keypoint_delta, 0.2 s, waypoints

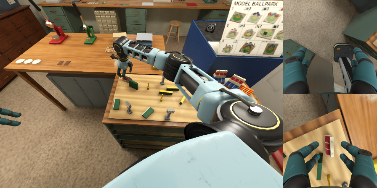R -108 492 554, -4 99 16, 43 -12 89, 53, tips 18 -35 131, 19 35 131, -19 35 131, -19 -35 131. L -479 332 112, 0 100 0, 85 0 53, 112, tips 19 66 131, 19 -66 131, -19 -66 131, -19 66 131. Base. Head -32 53. Camera 580, 0 80 61, 100 0 0

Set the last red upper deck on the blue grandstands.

R501513501502499505497500495t500505500i500495500m500495500r500505500 L500500500500500500500500500 B500500500 E500500
